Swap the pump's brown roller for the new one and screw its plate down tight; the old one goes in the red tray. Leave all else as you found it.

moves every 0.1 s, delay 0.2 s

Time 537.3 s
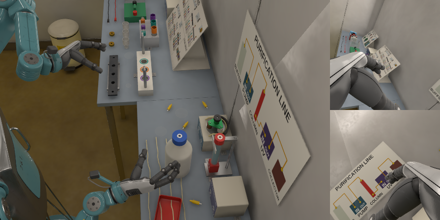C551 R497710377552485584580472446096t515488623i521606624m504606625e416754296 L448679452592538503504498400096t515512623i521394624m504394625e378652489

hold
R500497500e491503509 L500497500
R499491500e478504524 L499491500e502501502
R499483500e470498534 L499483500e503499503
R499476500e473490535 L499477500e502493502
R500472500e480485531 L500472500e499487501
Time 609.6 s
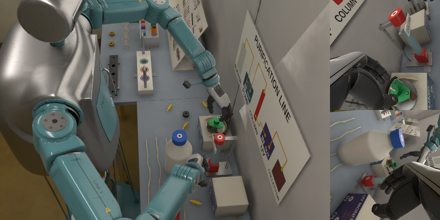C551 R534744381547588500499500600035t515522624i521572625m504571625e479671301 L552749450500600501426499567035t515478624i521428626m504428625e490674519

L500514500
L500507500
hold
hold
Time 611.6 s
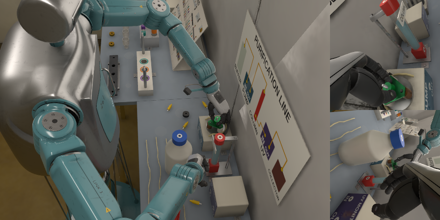C551 R534744381547588500499500600035t515522624i521572625m504571625e479671301 L552756450500600501426499567015t515470624i521440625m504439625e491679516

hold
hold
hold
hold
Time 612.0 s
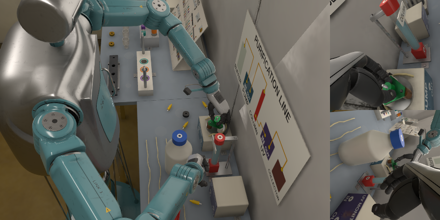C551 R534744381547588500499500600035t515522624i521572625m504571625e479671301 L552756450500600501426500567015t516469624i521440626m504439625e491679516

L500499501
L500493501
R500500502 L500485500
R500498513500499503500 L500476500t499493498i499507498m500503499
R500495527500498506500 L499472501500500499500e500482508
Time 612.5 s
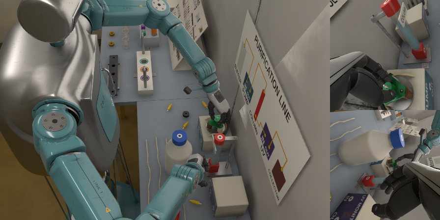C551 R534744381547588500499500600035t515522624i521572625m504571625e479671301 L552755450500600501426499567015t516469624i522440626m504439625e490679516

R500493543499498510500 L499475508499499497500
R500493553499498513500 L497482516499497494500t501492498
R499495558499497513500 L494489525498495489500t501491498i500507498
R498497559500496512500e536501548 L492493533498493486500t502490498
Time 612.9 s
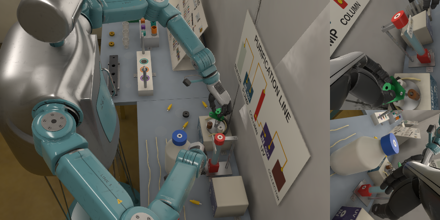C551 R533742394537593501497501600035t515522624i521572625m504571625e487671308 L552744452503600500425502567014t514469624i521442625m504439625e490673520

R499500559500494509500e532502551 L491496539498493484500
R502503558499493507500 L491498542498493484500
R508506556499491505500 L491500542499492484500
R514508555500490503500 L492501541499492484500
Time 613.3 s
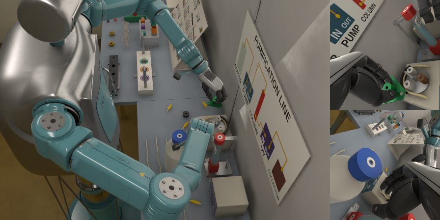C551 R533741419522597501490501599035t515522624i521572625m504571625e502672327 L549742466523597499422520559014t515469624i522442626m504439625e479676534

R522512552501490503500 L493501534499494486500
R526517547500491503500 L495501526499496490500
R524525535500493502500 L498501514500498495500
R518531522500495501500
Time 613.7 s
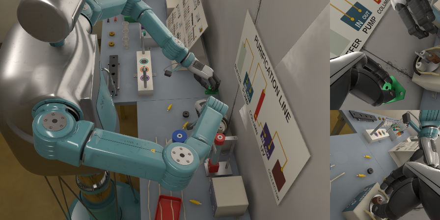C551 R539745441516599503476500597035t515522624i521572625m504571625e509678352 L547741482543590500422537551014t515469624i522442626m504439625e461684544

R510532509
R504528502
R502521499
R501514499500500500500
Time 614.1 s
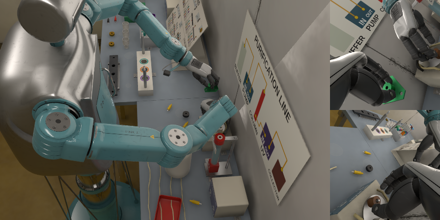C551 R544756450513599504470500595035t515522624i521572625m504571625e506688373 L546742484545589501422539550014t515469624i522442626m504439625e458685546

R501508499
hold
hold
hold
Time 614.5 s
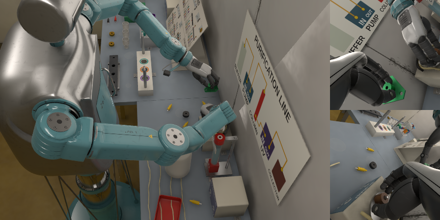C551 R545763450513599504470500595035t515522624i521572625m504571625e504691377 L546742484545589501422539550014t515469624i522442626m504439625e458685546

R501500500t500505500i500496500m500495500
R502500500
R502500500i500496500m500495500
Rt500504500i500496500m500495500
Rt500503500i500496500m500495500
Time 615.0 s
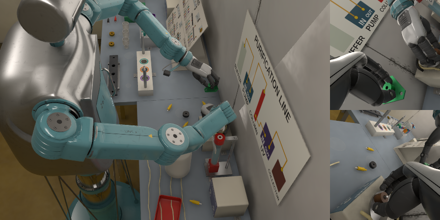C551 R545763450513599504470500595027t515526624i521569625m504567625e504691377 L546742484545589501422539550014t515469624i522442626m504439625e458685546

Rt500503500i500496500m500495500
Rt500504500i500496500m500495500
Ri500496500m500495500 Lt502490497i499508497
Rt500499500i500496500m500499500
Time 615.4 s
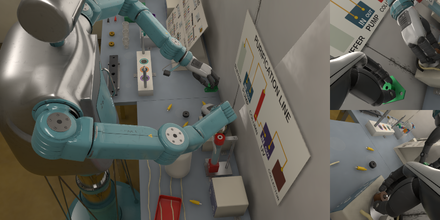C551 R546763450513599504470500595020t515529624i521565625m504562625e503691377 L546742484545589501422539550014t515469624i522442626m504439625e458685546

R500499499i500496500
R500495499t500503499i500499500m500498499 Lt502492498i499506498
R500489499t500508498i500497498m500496498e505491492 Lt502494498i499505498m500502499
R500479500t500510498i500496498m500495498e507485489
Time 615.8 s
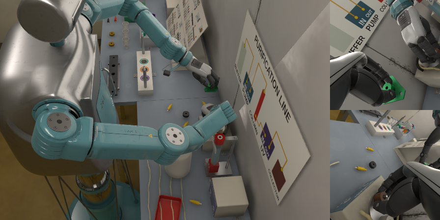C551 R545762450513599504470500595017t515528624i521561626m504561626e504691377 L546742484545589501422539550013t515469624i521442625m504439625e458685546

R500471499500501500500i500495498 Lm500502500
R496464493500502500500 Lm500501500
R490460486500504500500
R484463474501506499500
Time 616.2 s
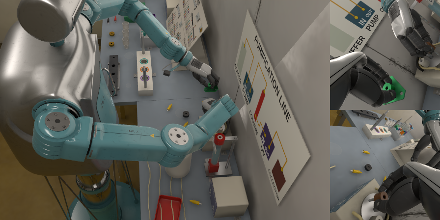C551 R545753449513599504471500596014t516531624i521561625m504560625e506686373 L546742484545589501422539550014t515470624i521442625m504440625e458685546

R480470464501509500500t500509497i499495498m500495498e503473443
R479480456501511500500t500510497i499494498
R480487453501511501500t500511497m501494498
R483496450501512501500
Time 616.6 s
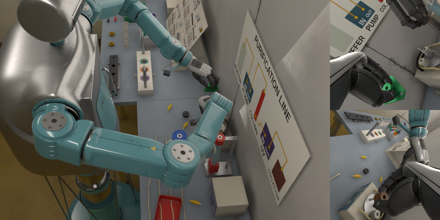C551 R539739437515599503481500598014t516531624i521561625m504560625e509676353 L546742484545589501422539550014t515470624i521442625m504439625e458685546

R487501449501512501500
R490507448501512501500e477495453
R492512449500511501500
R491516451499511501500
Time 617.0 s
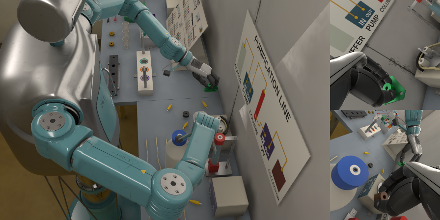C551 R533737416516599503499498600014t516531624i521561625m504560626e503671330 L546742484545589501422539550014t515470624i521442625m504439625e458685546

R489520453499511501500t500509498i500495499m500495498
R486524454499511500500t500507498i500496499m500496498
R483526457499510500500
R478528460499510501500
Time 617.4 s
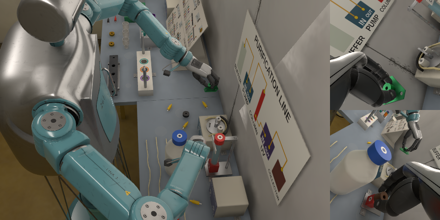C551 R529744395515599500515498599014t516531624i521561625m504560626e492671313 L546742484545589501422539550014t515470624i521442625m504439625e458685546

R475528463499510501500
R471530467499510501500
R469531470499509500500 Lt500494499m500502499
R468533473500508500500
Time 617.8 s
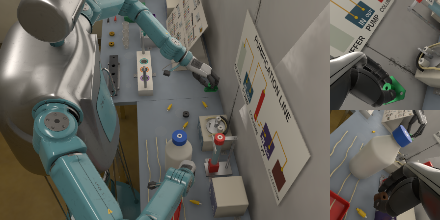C551 R521754381514599497528499596014t516530624i521561625m504560625e479675302 L546742484545589501422539550014t515470624i521442625m504439625e458685546

R470533477500507500500
R477531483499505500500
R486526490499503500500
R494515496
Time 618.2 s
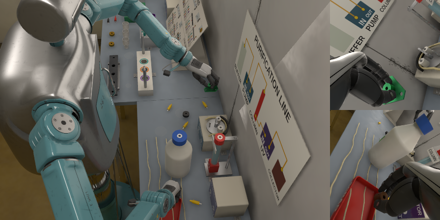C551 R506770368513599494540500592014t516530624i521561625m504560625e467679296 L546742484545589501422539550014t515470624i521442625m504440625e458685546

hold
hold
R500500501
hold
R500504500
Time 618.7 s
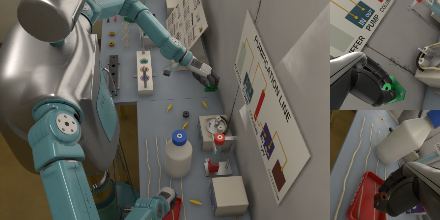C551 R504775366513599494542500591014t516530624i521561625m504560625e464683296 L546742484545589501422539550014t515470624i521442625m504440625e458685546

R500510500
R500513500501500500500
R501513500
R501512500
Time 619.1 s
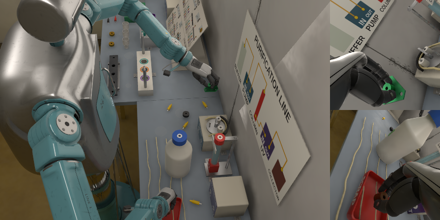C551 R504777366513599494542500591014t516530624i521561625m504560625e464684297 L546742484545589501422539550014t515470624i521442625m504440625e458685546

R500510500
R500507500
hold
hold
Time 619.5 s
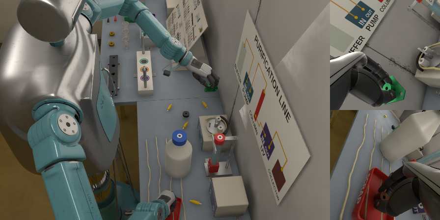C551 R504782366513599494542500591014t516530624i521561625m504560625e465687298 L546742484545589501422539550014t515470624i521442625m504440625e458685546

hold
Rt500504499i500498499m500498499
Rt500501500i500499500m500499500
Rt500499500i500501500m500501500
Rt500498500i500502500m500502500
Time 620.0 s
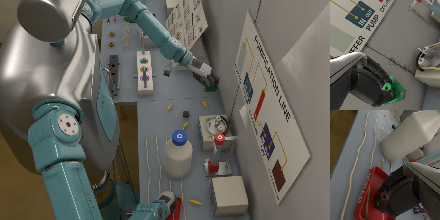C551 R504783367513599494542500591015t516530624i521561625m504560625e465688298 L546742484545589501422539550014t515470624i521442625m504440625e458685546

Rt500498500i500503500m500503500
Rt500497500i500503500m500503500
Rt500492500i500509500m500511500
Rt500487500i500514500m500515499
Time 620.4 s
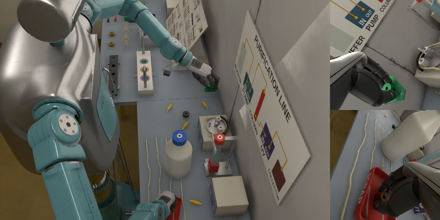C551 R504783367513599494542500591020t516528624i521563625m504562626e465688298 L546742484545589501422539550014t515470624i521442625m504440625e458685546

Rt500488500i500513500m500514499
Rt500493500m500509500
Ri500504500
Rt500499500
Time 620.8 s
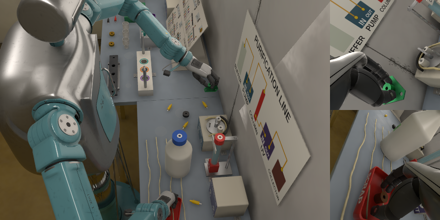C551 R504783367513599494542500591043t515517624i521575625m504576625e465688298 L546742484545589501422539550014t515470624i521442625m504440625e458685546

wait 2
R500494500
R500484500
R499479497500503500500
R498483494500507500500
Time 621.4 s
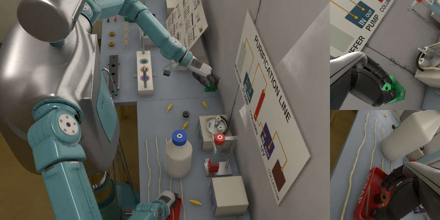C551 R504782367513599494542500591050t515514624i521579625m504580625e465687298 L546742484545589501422539550014t515470624i521442625m504440625e458685546

R498489489500513500500
R498492485500517500500
R497493481500520500500
R497495478500520500500
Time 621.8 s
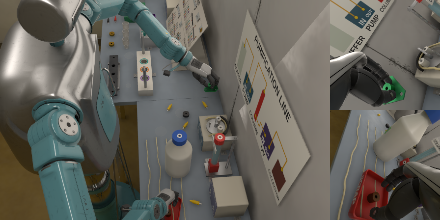C551 R504775364512599493550500586050t515514624i521579625m504580625e460683295 L546742484545589501422539550014t515470624i521442625m504440625e458685546

R498497476501520500500
R498499476501520500500
R497501476500521500500
R497502477500521500500 Lt500493498
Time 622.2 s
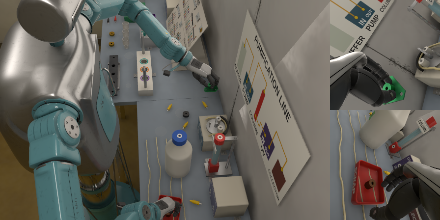C551 R503773355510599490573500569050t515514624i521579625m504580625e453681292 L546742484545589501422539550014t515470624i521442625m504440625e458685546

R496502479500520500500
R495502481500520500500
R495503485499518500500
R496504489499515500500
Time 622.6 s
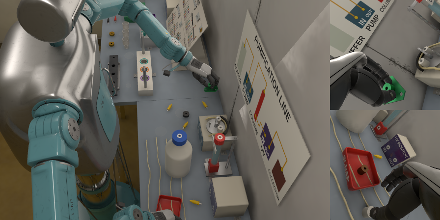C551 R501773346506599489590499544050t515514624i521579625m504580625e450679291 L546742484545589501422539550014t514470624i521442625m504440625e458685546

R498503494499510500500
Re503501501
hold
hold
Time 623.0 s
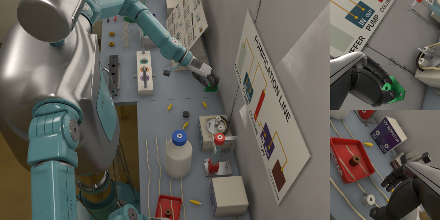C551 R499774341504599487597500525050t515514624i521579625m504580625e449679291 L546742484545589501422539550014t514470624i521442625m504440625e458685546

hold
R499508502t500506500i500495500m500495500
R499516504
R499518504m500495500
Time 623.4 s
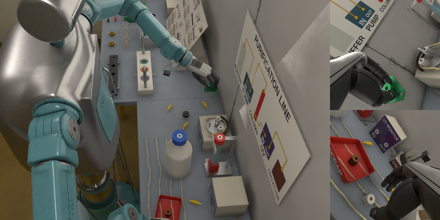C551 R499774340503599486597500523050t515514624i521579625m504580625e450679291 L546742484545589501422539550014t514470624i521442625m504440625e458685546

R499515503t500504500i500496500m500495500
R499512502t500504500i500496500m500495500
R500510501i500496500m500495500
R500506500t500504500i500496500m500495500
